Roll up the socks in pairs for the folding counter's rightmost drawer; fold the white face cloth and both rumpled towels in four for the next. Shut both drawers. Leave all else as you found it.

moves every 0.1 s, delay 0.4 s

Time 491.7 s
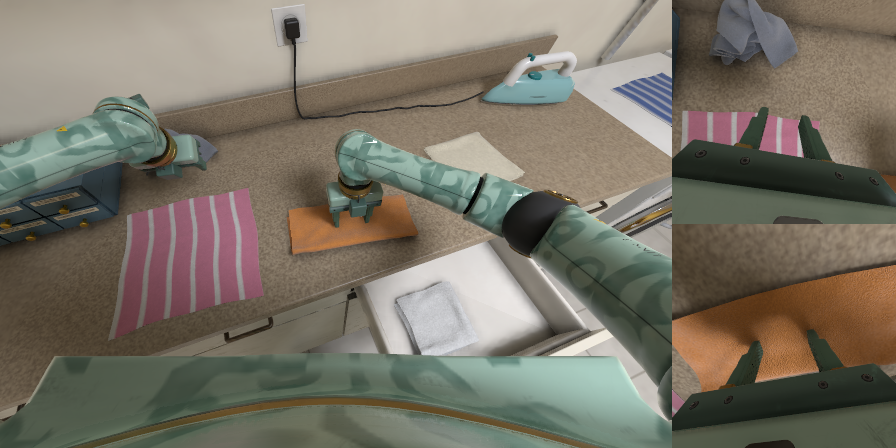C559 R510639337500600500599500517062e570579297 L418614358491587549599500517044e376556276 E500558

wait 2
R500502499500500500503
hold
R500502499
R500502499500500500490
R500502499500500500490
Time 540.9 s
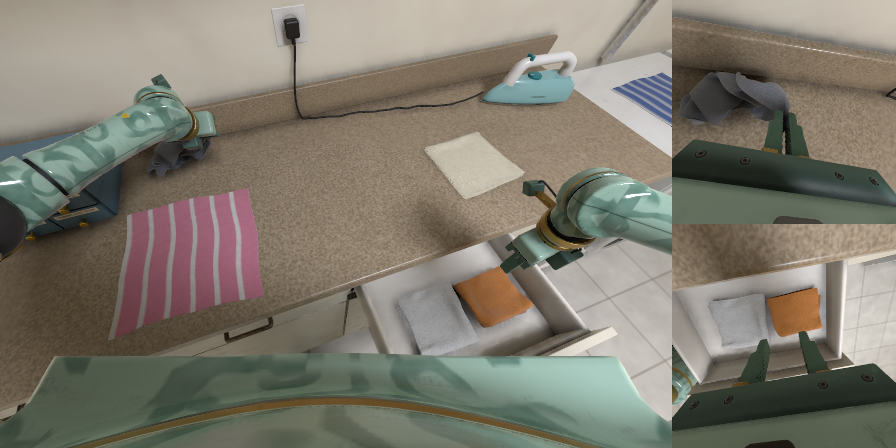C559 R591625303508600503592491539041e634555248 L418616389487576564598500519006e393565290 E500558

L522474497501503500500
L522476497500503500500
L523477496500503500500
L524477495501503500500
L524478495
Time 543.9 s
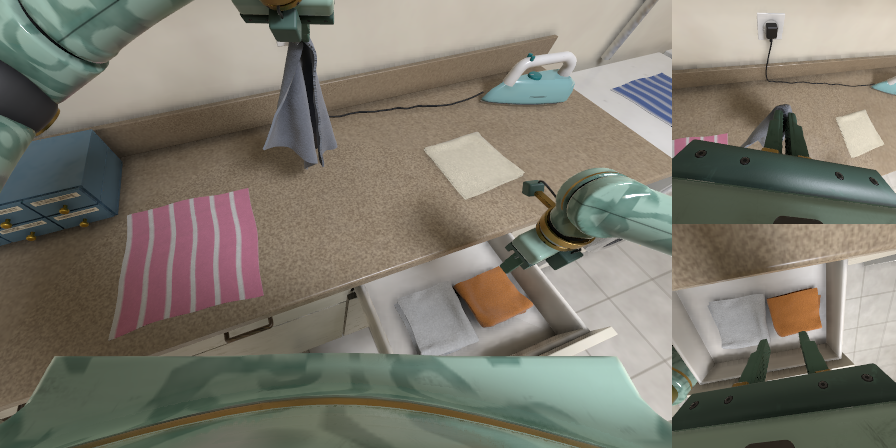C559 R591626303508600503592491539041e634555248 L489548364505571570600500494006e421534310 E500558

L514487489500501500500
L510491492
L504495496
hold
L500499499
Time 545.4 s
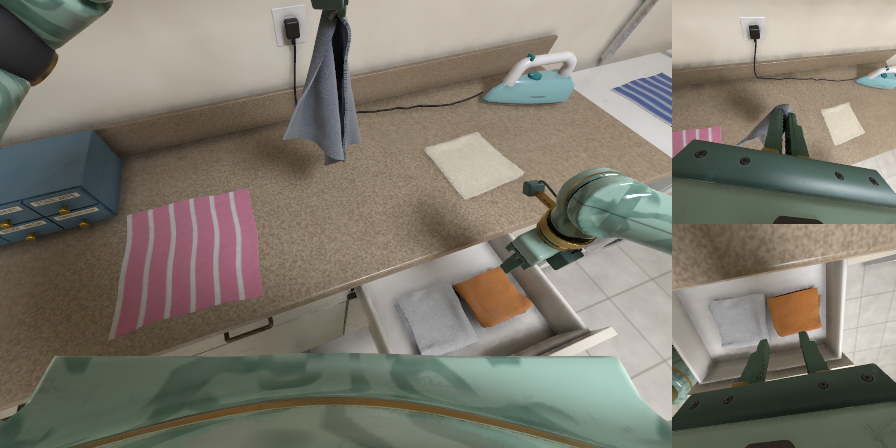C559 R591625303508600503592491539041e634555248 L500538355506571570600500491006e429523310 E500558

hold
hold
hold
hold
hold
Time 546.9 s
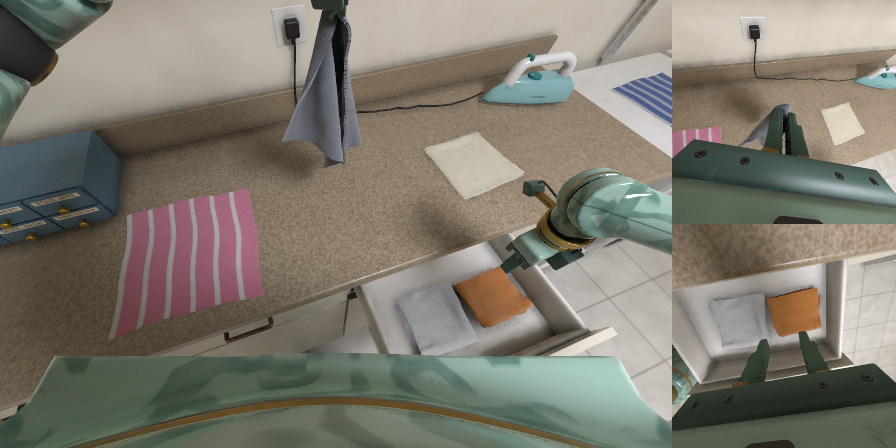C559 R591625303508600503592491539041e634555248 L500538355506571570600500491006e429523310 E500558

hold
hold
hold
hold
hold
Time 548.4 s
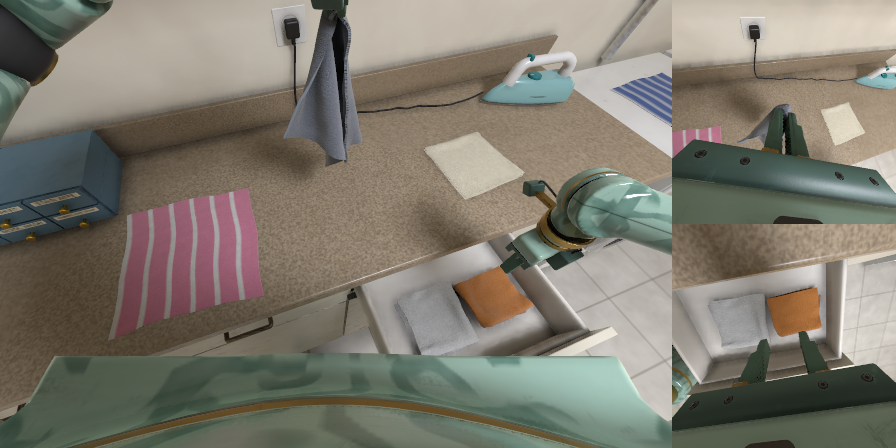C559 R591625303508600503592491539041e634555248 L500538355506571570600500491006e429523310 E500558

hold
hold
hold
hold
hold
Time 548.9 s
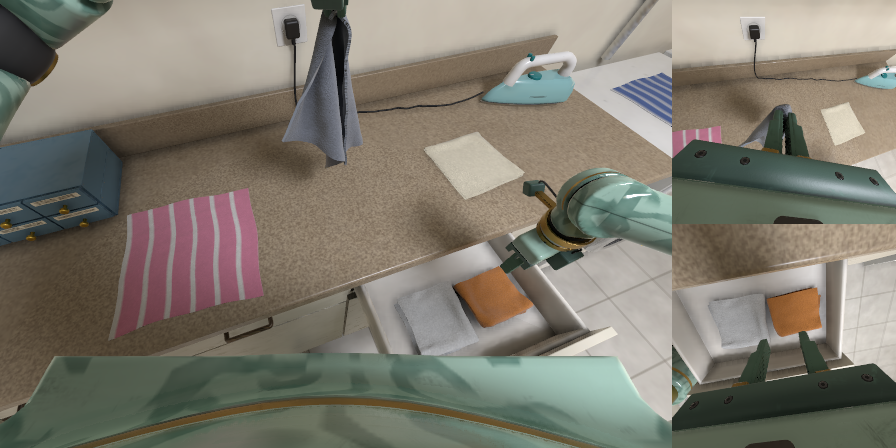C559 R591625303508600503592491539041e634555248 L500538355506571570600500491006e429523310 E500558

hold
hold
hold
hold
hold
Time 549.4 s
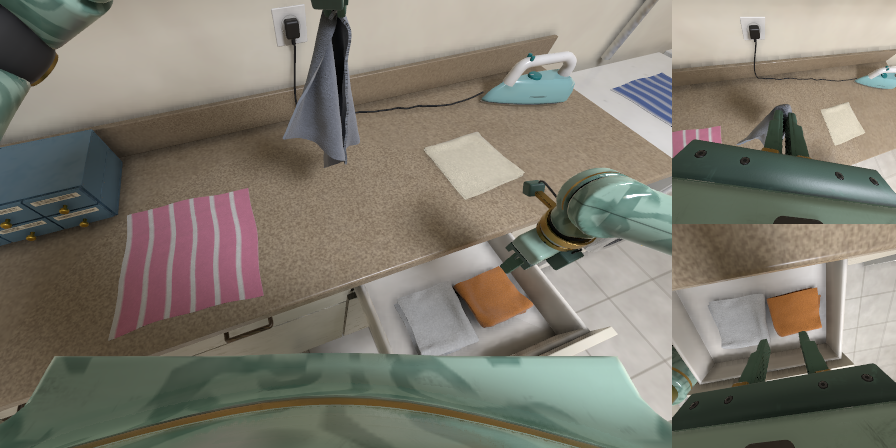C559 R591625303508600503592491539041e634555248 L500538355506571570600500491006e429523310 E500558

hold
hold
hold
hold
hold
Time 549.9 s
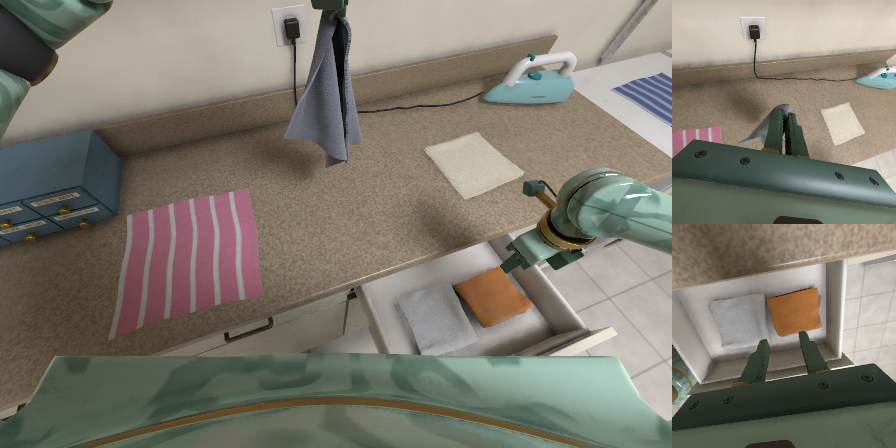C559 R591625303508600503592491539041e634555248 L500538355506571570600500491006e429523310 E500558

hold
hold
hold
hold
hold
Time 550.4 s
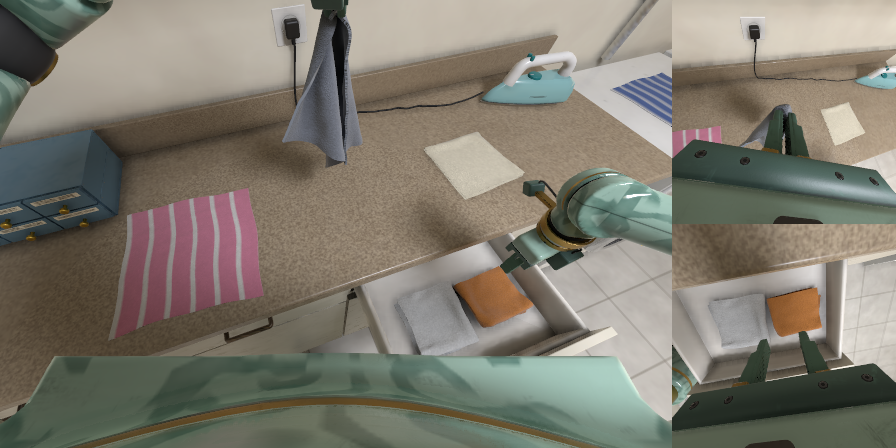C559 R591625303508600503592491539041e634555248 L500538355506571570600500491006e429523310 E500558

hold
hold
hold
hold
hold
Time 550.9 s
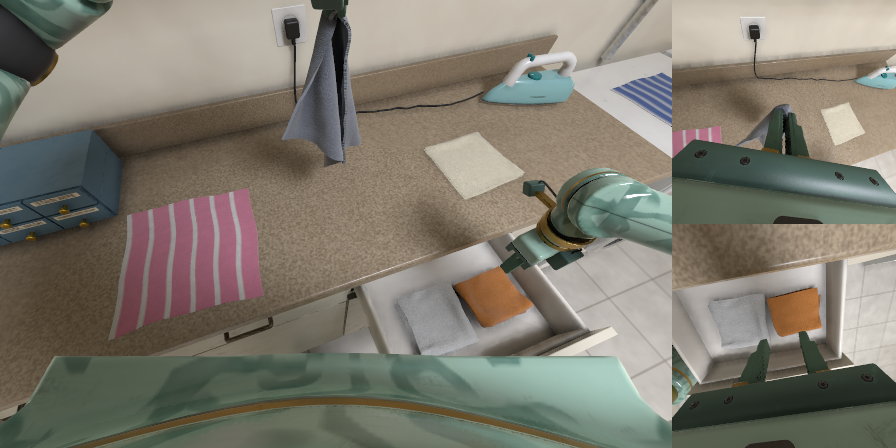C559 R591625303508600503592491539041e634555248 L500538355506571570600500491006e429523310 E500558

hold
hold
hold
hold
hold
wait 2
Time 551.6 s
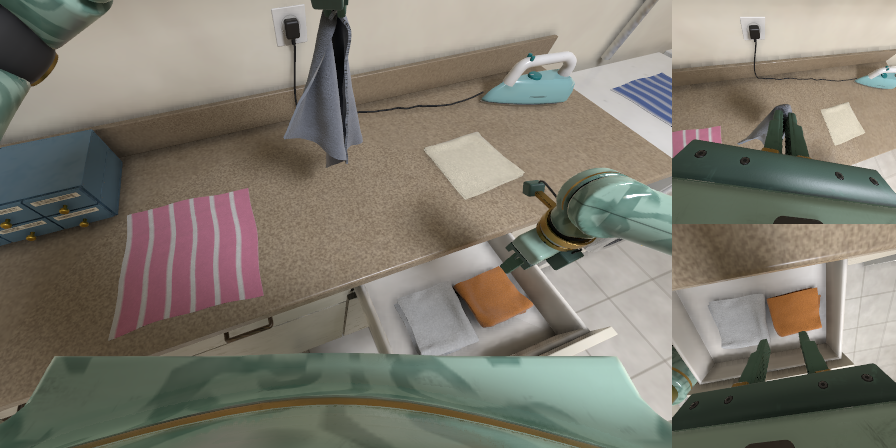C559 R591625303508600503592491539041e634555248 L500538355506571570600500491006e429523310 E500558

hold
hold
hold
hold
hold
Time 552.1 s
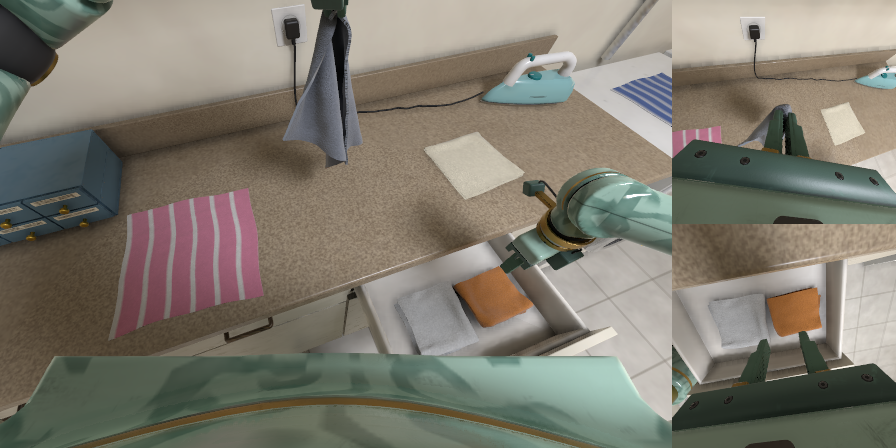C559 R591625303508600503592491539041e634555248 L500538355506571570600500491006e429523310 E500558

R495498502502500501500
R490496504505501502500
R483493507509501504500
R478491510512502505500
R474490512514502506500
R471488513515502507500
R471487513515502507500
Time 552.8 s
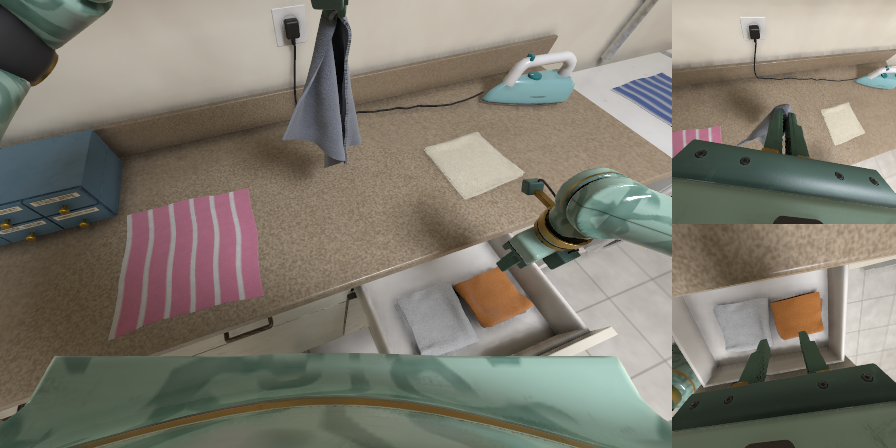C559 R587624304505599510592491537041e634555248 L500538355506571570600500491006e429523310 E500558

R471488513516502507500
R471488513516502507500
R471487513516502507500
R471487513515502506500
R471487513515502506497e491519507
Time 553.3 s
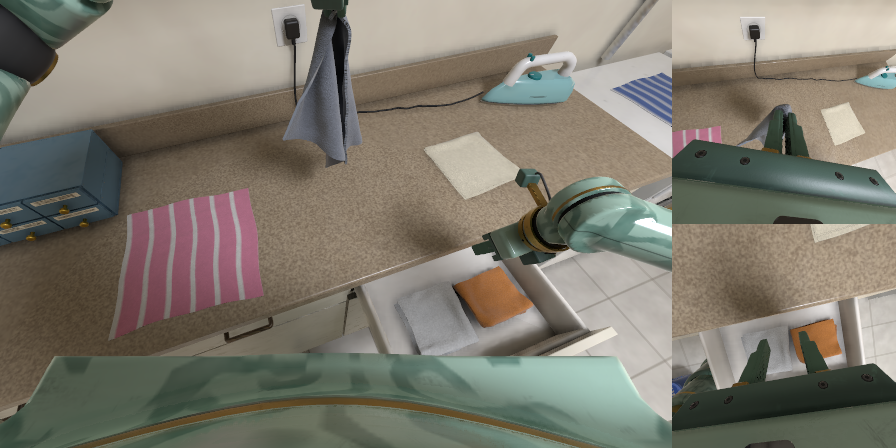C559 R573618311495593536595493531041e633559249 L500538355506571570600500491006e429523310 E500558

R470488513516502506497
R469489513516502506500
R467490512516501506500
R466491512517501505500
R466492512517502504500
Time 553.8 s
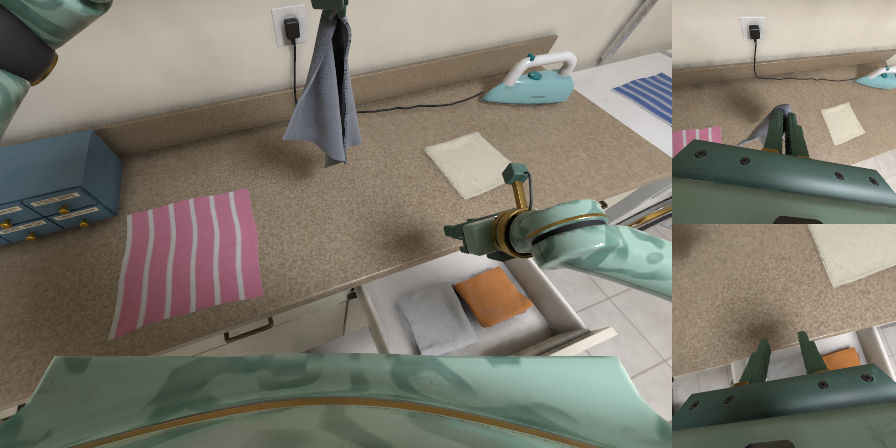C559 R558612319488579561596495526038e628568252 L500538355506571570600500491006e429523310 E500558

R466491512516502504497
R466491512516501505500
R466492512517501505500e471526504
R466492511517501504500e470523505
R466491511517501504497e469521506
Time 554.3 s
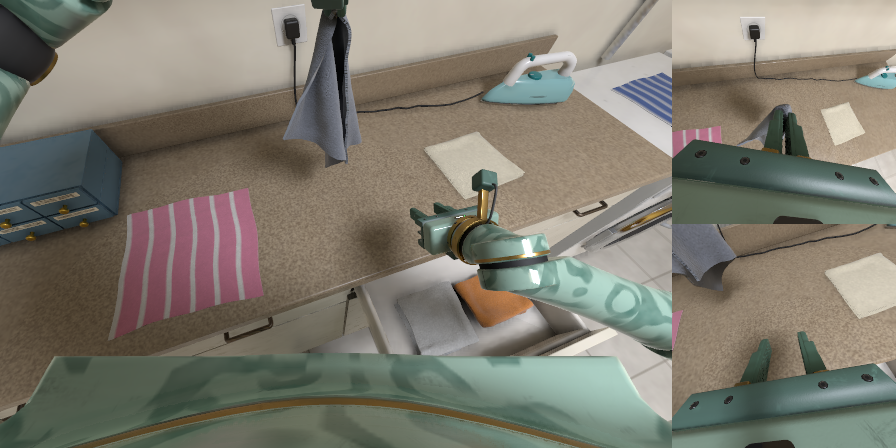C559 R540607326484557581597496522035e615587254 L500538355506571570600500491006e429523310 E500558

R466492511516501505500e469519506
R466492511516501504500e469516507
R467492510515501504500e470513507 L500499500
R471493508514501504500e473510507
R478495507511501503500
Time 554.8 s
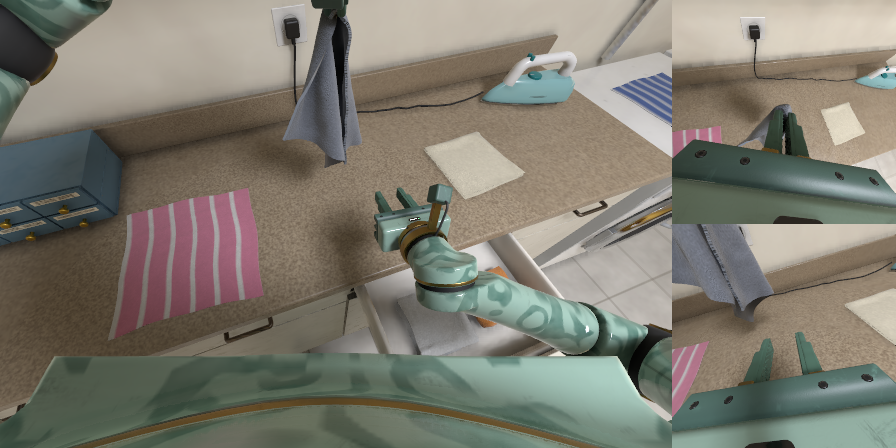C559 R523603332482529594598498519032e599599257 L500538355506571570600500491006e429523310 E500558

R484496505508500502497
R492498502504500501500
R497499500
hold
hold
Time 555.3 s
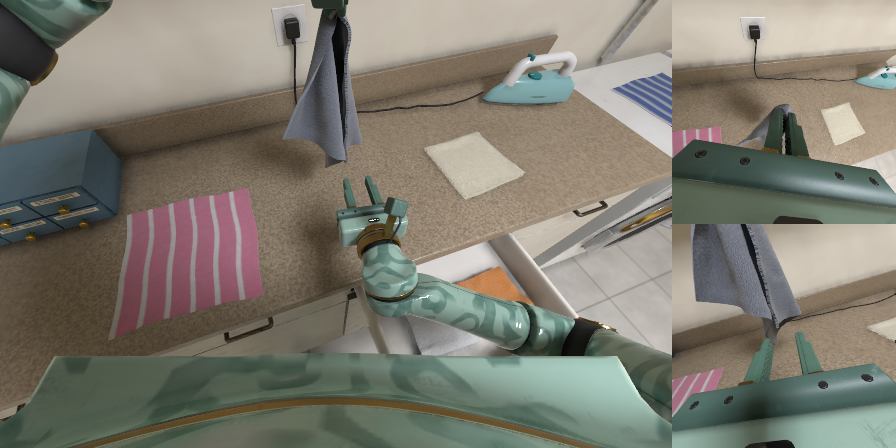C559 R509600336483507598599500517029e586604260 L500538355506571570600500491006e429523310 E500558

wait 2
R500500502502499500500
R500501504503498501497
R500502507505496501500
R500502509507495501496
R499502510508495502500
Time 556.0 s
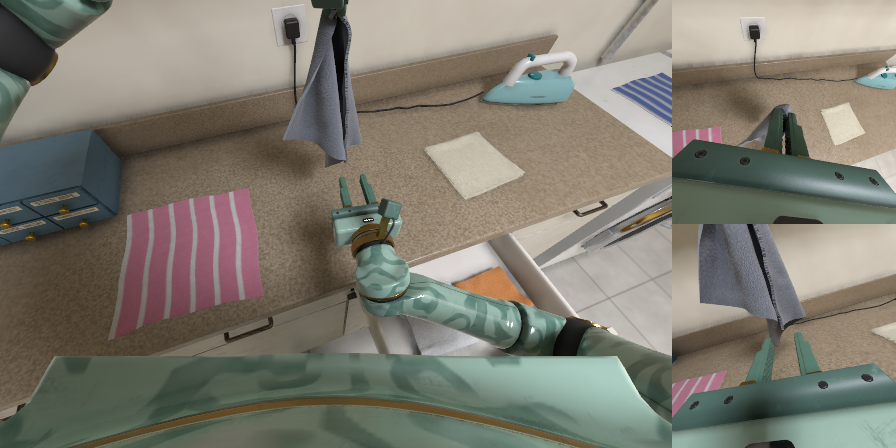C559 R508599337483505598599500517029e586604260 L500538355506571570600500491006e429523310 E500558

R499502510508495502500
R498501511507495502500
R498500512506496501500
R498500512504497501500
R497498511502498500497
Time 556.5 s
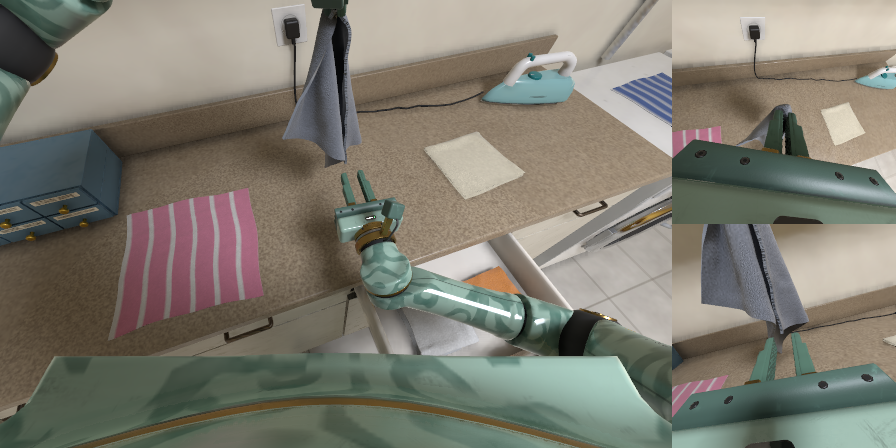C559 R508601341476494597597500524022e589601263 L500538355506571570600500491006e429523310 E500558

R496498511e496496511
R496498512500500500500
R496498512
R497498511
R497498508
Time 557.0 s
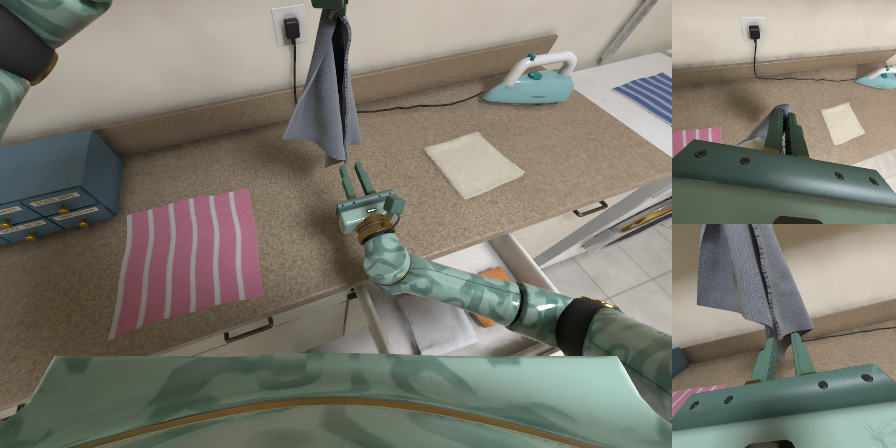C559 R507600347471486595596500529019e588599268 L500538355506571570600500491006e429523310 E500558

R498498505
R499499502
hold
hold
hold
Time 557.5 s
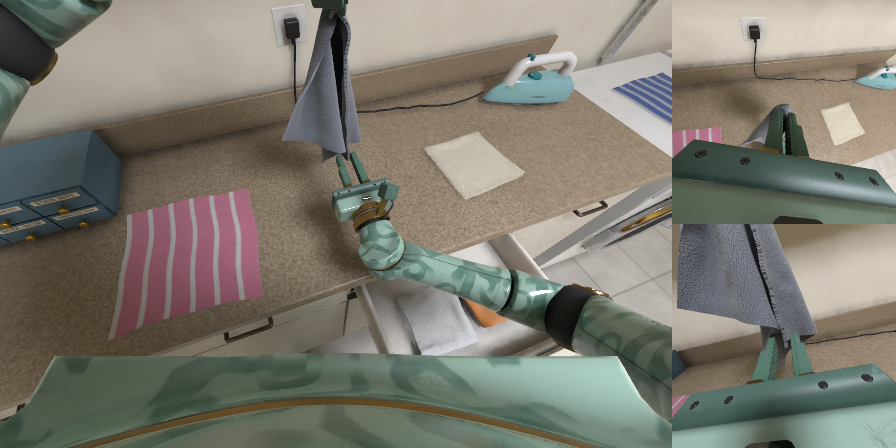C559 R505600353471486595596500529019e586599271 L500538355506571570600500491006e429523310 E500558

hold
hold
hold
hold
hold
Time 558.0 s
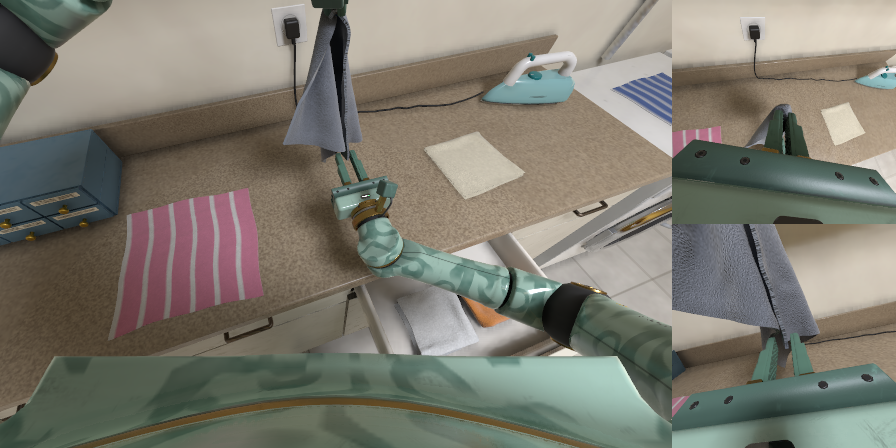C559 R505600353471486595596500529019e586599271 L500538355506571570600500491006e429523310 E500558

hold
hold
hold
hold
R502499501
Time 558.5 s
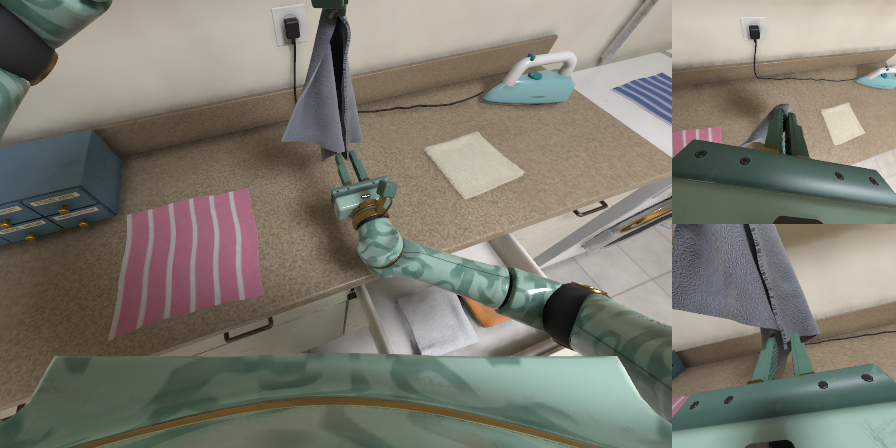C559 R505600353471486595596500529019e586599271 L500538355506571570600500491006e429523310 E500558

R503499502500500500496
R504499503
R504499503
hold
R501499500
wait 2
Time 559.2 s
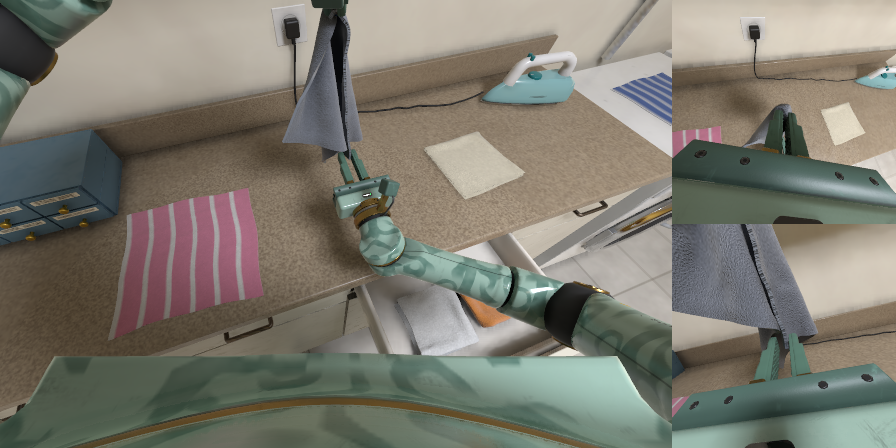C559 R506600354471486595596500529015e587598271 L500538355506571570600500491006e429523310 E500558

hold
hold
hold
R500499500500500500492
R500499500500500500492
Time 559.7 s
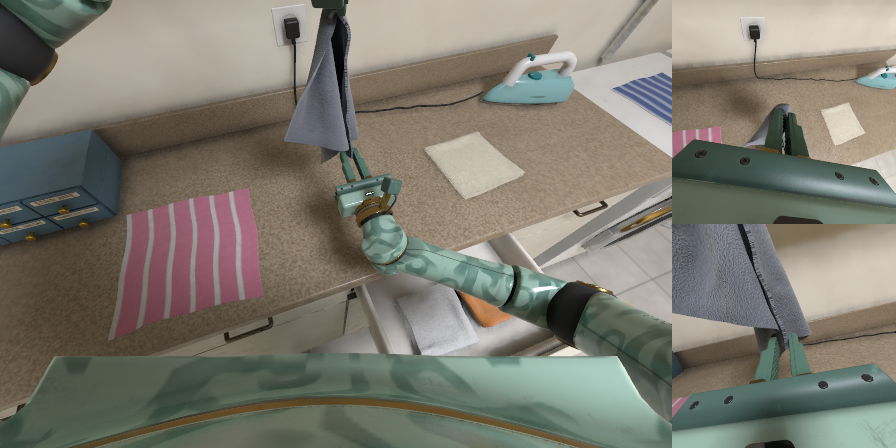C559 R507599355471486595596500529015e587598271 L500538355506571570600500491006e429523310 E500558

R500499499500500500495
R500500499
hold
hold
hold
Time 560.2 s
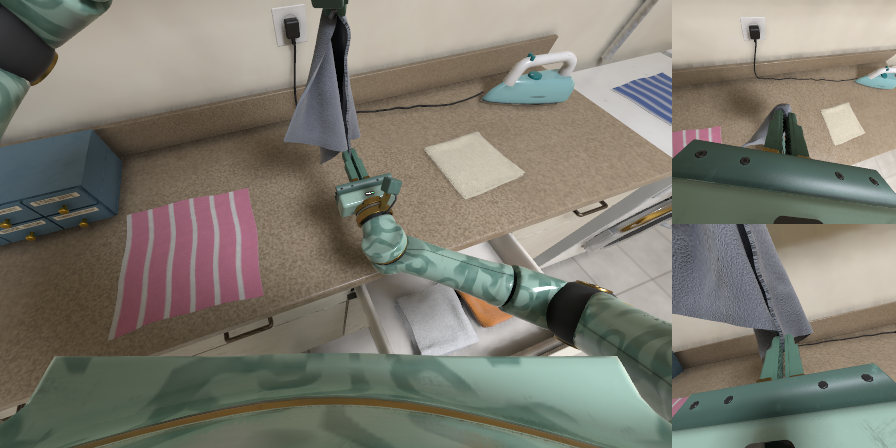C559 R507599355471486595596500529002e587598271 L500538355506571570600500491006e429523310 E500558

hold
hold
hold
hold
hold
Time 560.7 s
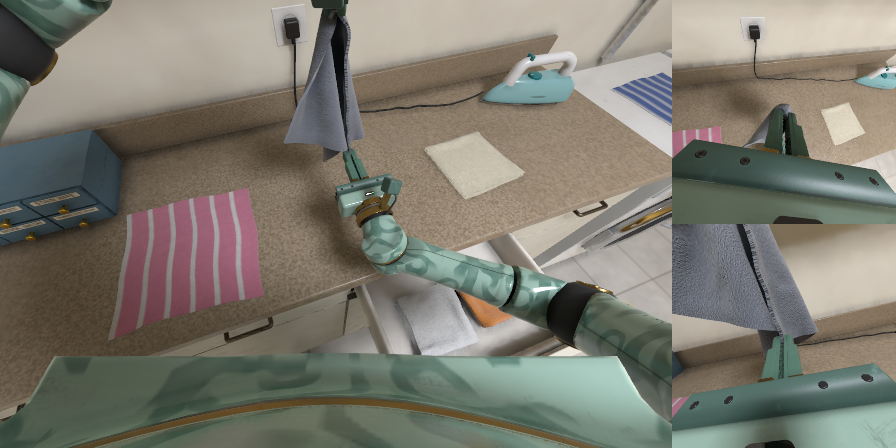C559 R507599355471486595596500529002e587598271 L500538355506571570600500491006e429523310 E500558

hold
hold
hold
hold
R500499500
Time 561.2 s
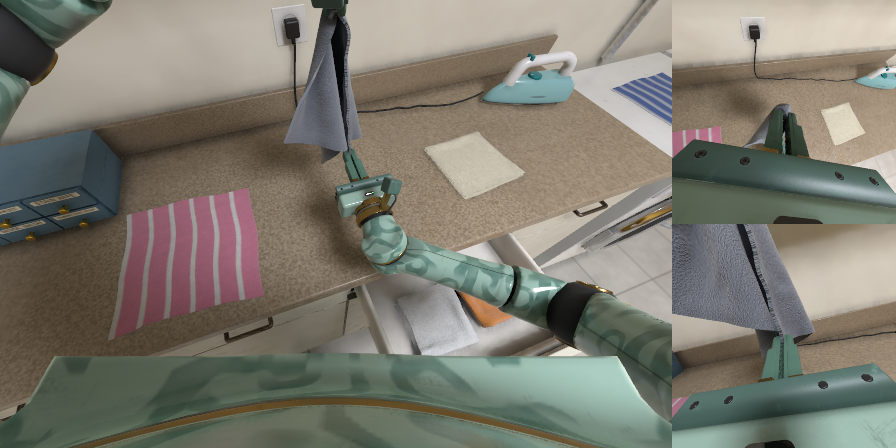C559 R507599355471486595596500529002e587598271 L500538355506571570600500491006e429523310 E500558

R502497501499499498500 L498499500500501500500
R504496503499498496500 L496499501500502500500
R507494505498497492500 L493498503500503500500
R509492507497496489500 L490498504500503500500
R510490509496495488500 L488498505499504500500
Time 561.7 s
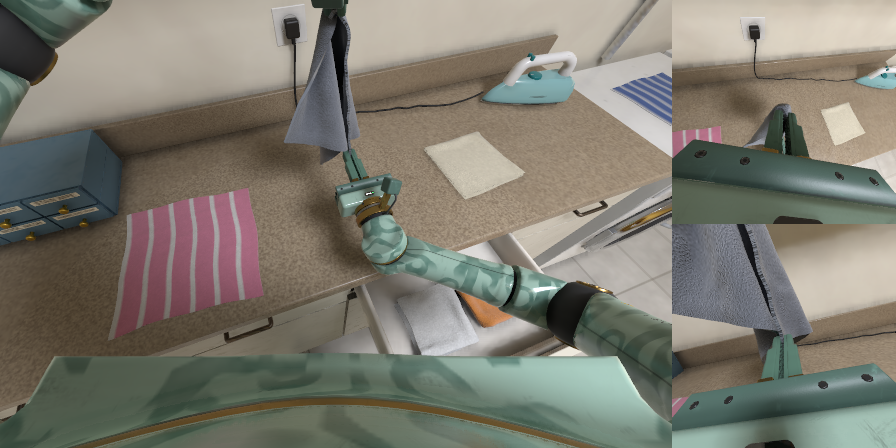C559 R507599355471487595596499529002e588597272 L500537355507571570600500491006e429523310 E500558

R511489510495495487500e523472516 L488498505499504500500
R512489510495494486500e523468517 L488498506499504500500
R511489510496494486500e521467516 L489499505499504500500
R511489510496494486500 L489500505499504500500
R511488509495495486500 L489501505499504501500
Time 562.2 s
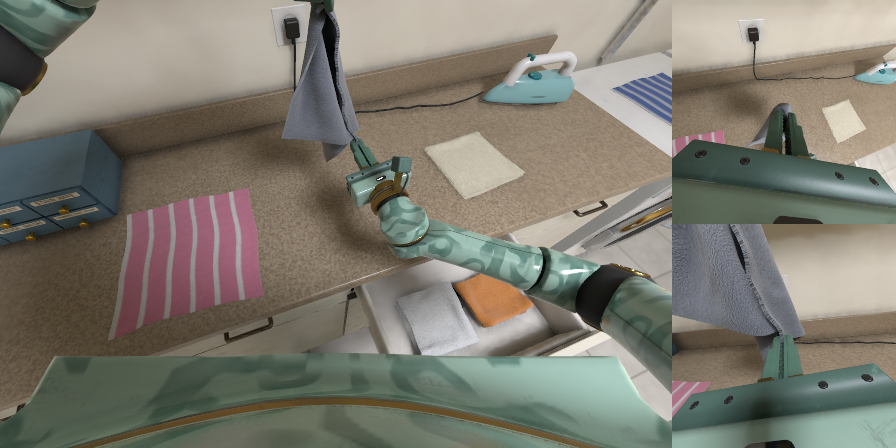C559 R512595359463499593592484536002e597588277 L495537358511572569599500485006e423526310 E500558

R510488509495495486500 L489502506499504501500
R510489509496494486500 L489502506499504500500
R510489510496494486500 L489503506498504500500
R510489510495495486500 L490504505498504500500
R509489509495495486500 L491506505499504501500
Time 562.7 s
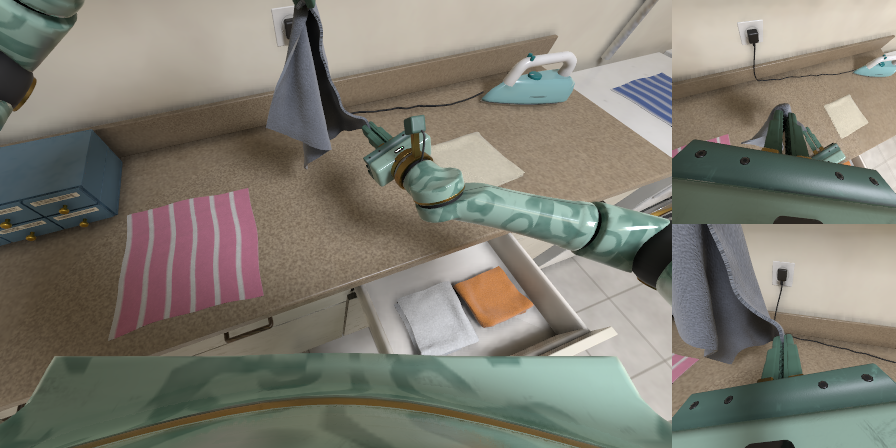C559 R518589364456517588581466547002e606571284 L489537361515574566597500477006e418530309 E500558

R509489509495494485500 L491506506499504501500
R509490509495494486500 L491507506499504500500
R509490510495495486500 L491508505499504500500
R508491509495495486500 L492509505499504500500
R507490509495495486500 L492509506499504501500
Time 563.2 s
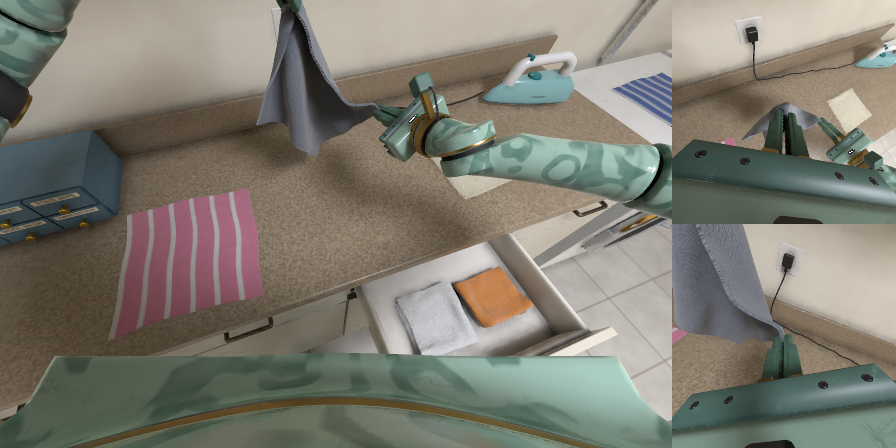C559 R523584369454535582566451558002e610552290 L484540364519575563595500470006e414534308 E500558

R507491509496494486500 L492510506499504501500
R507491509496495486500e487457507 L493512506498504501500
R507492508495495486500e483456506 L493512506498504500500
R507491509495495485500e482462505 L493513506499504500500
R506492509495495485500e480468505 L494514506499504501500
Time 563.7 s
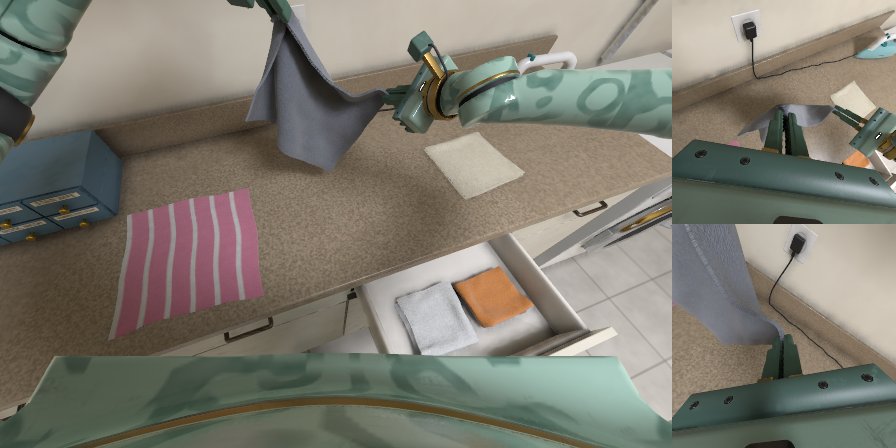C559 R527579375457552574546443568002e608532294 L480545367523577559593500463006e411539307 E500558

R505493509495495486500e481477505 L495516506499504501500
R505492509496495486500e484486505 L495515507499504501500
R505493508496495486500 L495516506499504500500
R504493508495495486500 L496515506499504500500
R503494508495494486500 L496517506499504501500
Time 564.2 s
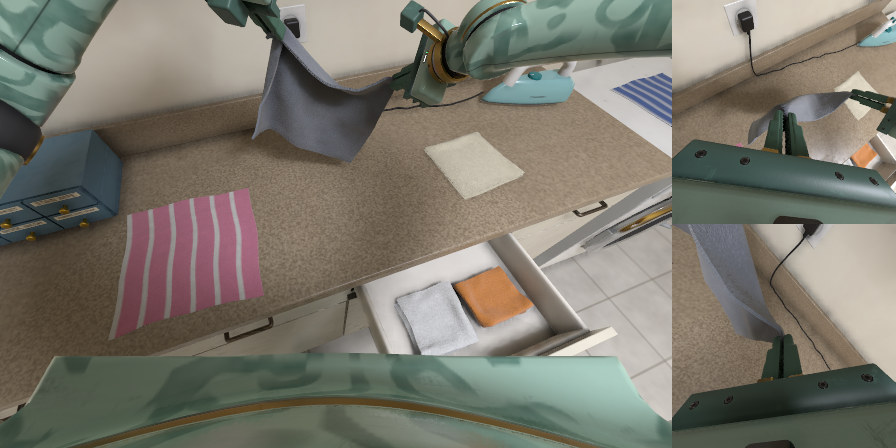C559 R531575380466568565525440576002e599514297 L477552371527579555590500456006e410544306 E500558

R503493508496494486500 L497518507499505501500
R503494508496495486500 L498519507499504501500
R503494507496495487500 L498517506499504501500
R501494506496495488500 L498516505499503501500
R501495505497496491500 L498512504500503500500
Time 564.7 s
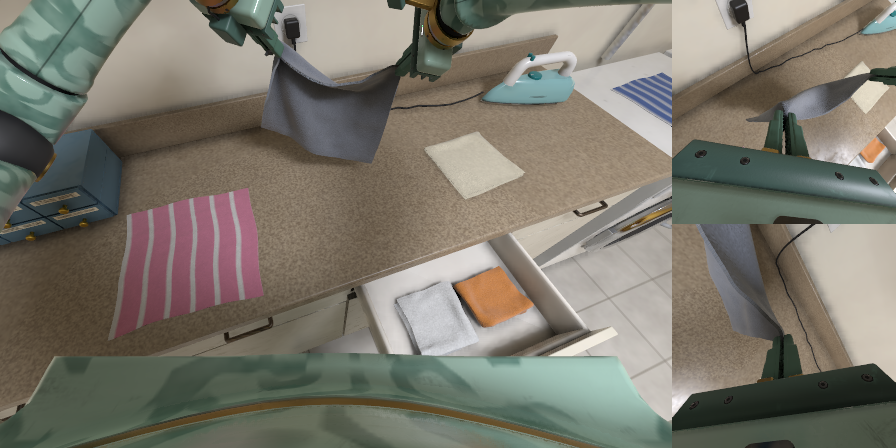C559 R533572384478580556502443582002e591511300 L475561375530580551586500450006e409550304 E500558

R501497503498498493500 L498508503500502500500
L499504501
R500499500
hold
hold
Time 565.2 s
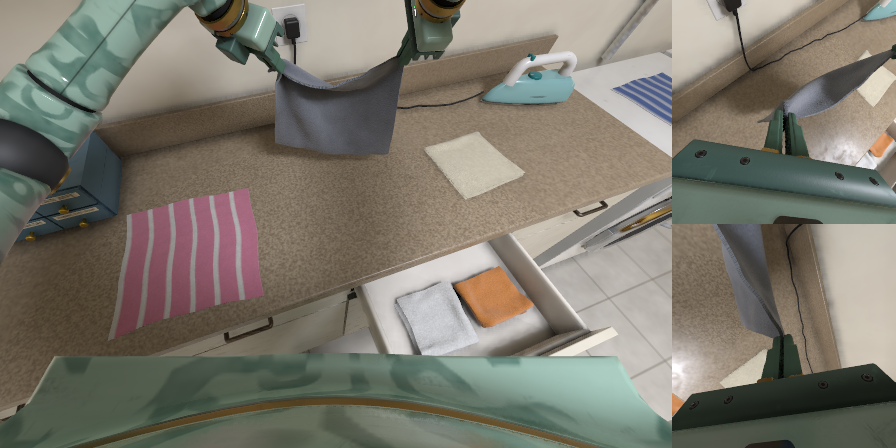C559 R534569387490586549486450585002e582510303 L474569378532581548583500445006e410554304 E500558

hold
hold
hold
hold
hold
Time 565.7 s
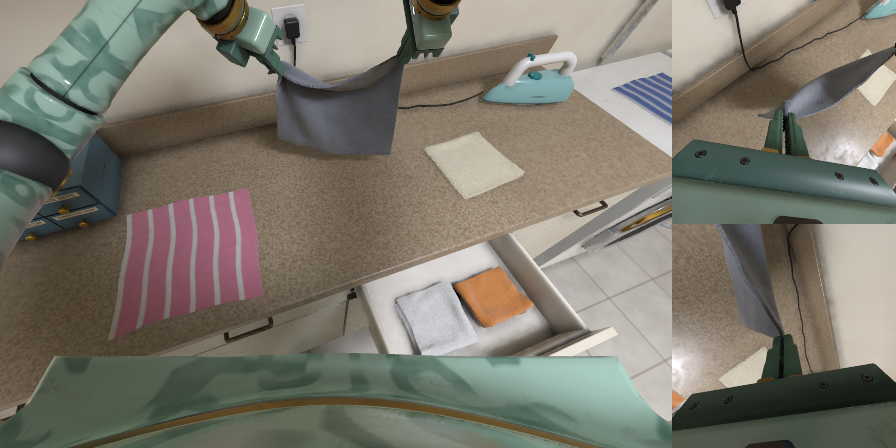C559 R534569388491586549486450585002e582510303 L474569378532581548583500445006e410554304 E500558

hold
hold
hold
hold
hold
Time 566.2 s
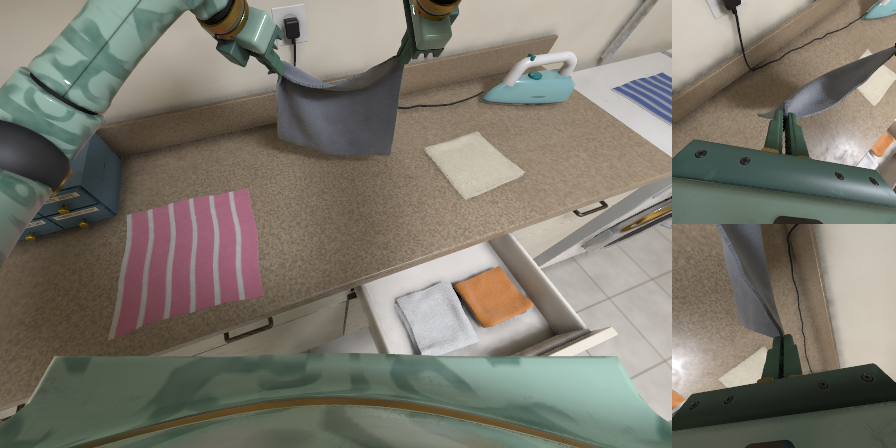C559 R534569388491586549486450585002e582510303 L474569378532581548583500445006e410554304 E500558

hold
hold
hold
hold
hold
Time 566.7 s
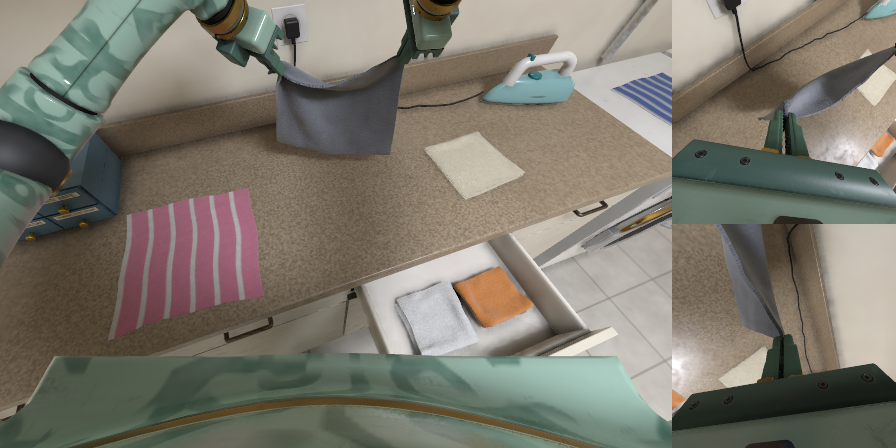C559 R534569388491586549486450585002e582510303 L474569378532581548583500445006e410554304 E500558

hold
hold
hold
hold
hold
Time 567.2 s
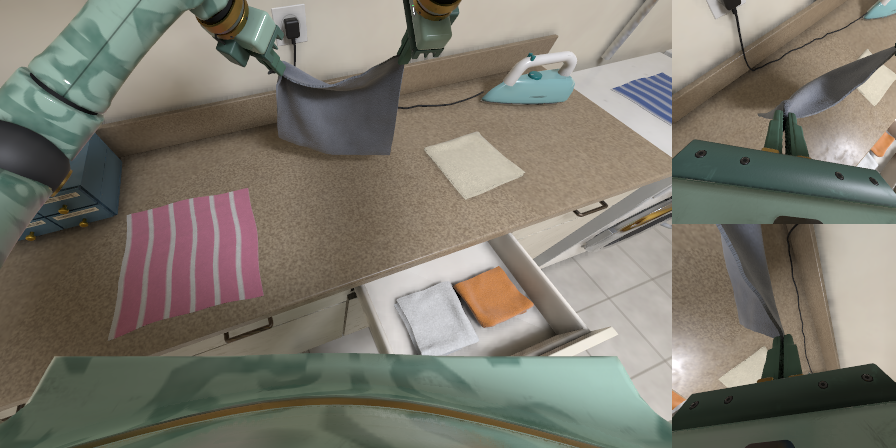C559 R534569388491586549486450585002e582510303 L474569378532581548583500445006e410554304 E500558

R501502499 L499502498
R502506498500499499500 L499506497
R503512496 L499511496
R504515495 L498515495499501500500
R504517495 L498517494
R504518494e504503500 L498518493
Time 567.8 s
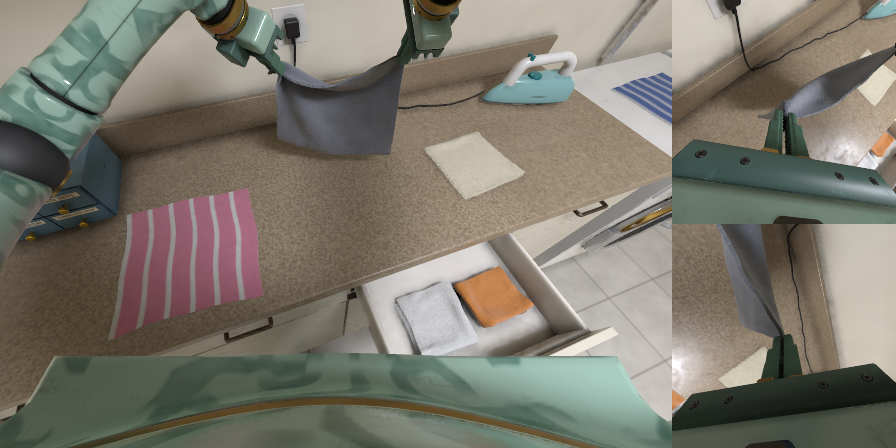C559 R534570388491586549486450585002e582510303 L473570377532581549583500445006e409555303 E500558

R504518493 L498518491e496515493
R505516490 L498517490
R505514487499500499500 L500514487
R505512485 L502511484
R505510482 L502510482
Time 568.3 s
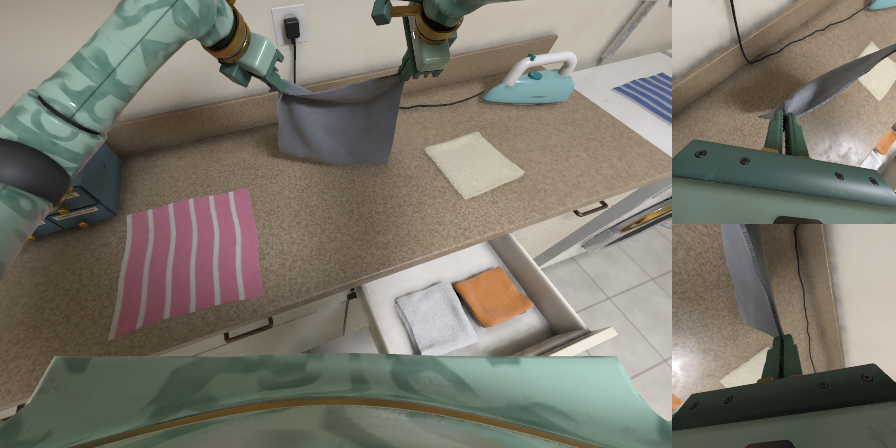C559 R536579385491586549485450585002e585513303 L472579375532582548583500444006e407561300 E500558

R505509481e516505495 L502509481
R504508481 L502509481
R505509482 L503509481
R504510482 L503510481
R504511482500500500500 L502510482
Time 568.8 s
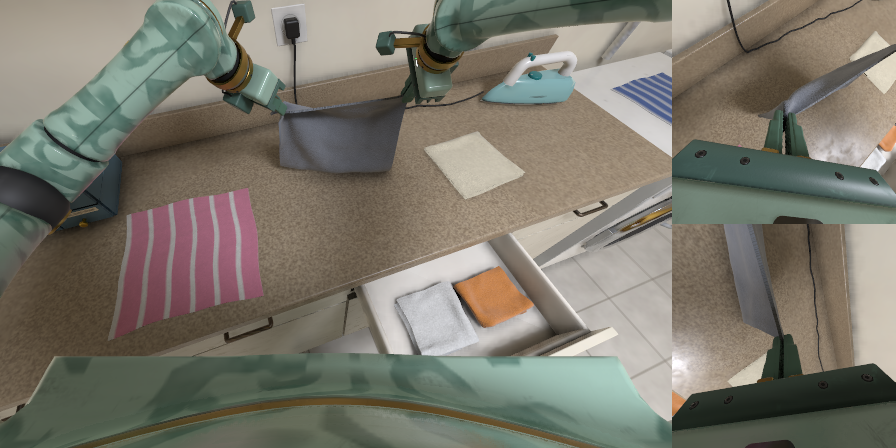C559 R538586378492587549485450585002e590513301 L473585367532582548583500444006e403565296 E500558

R504512482 L502512483
R504513483e511507496 L502512483
R504513484501500500500e514514496 L502513484
R504514485e512515497 L502513485
R504514485 L502514485
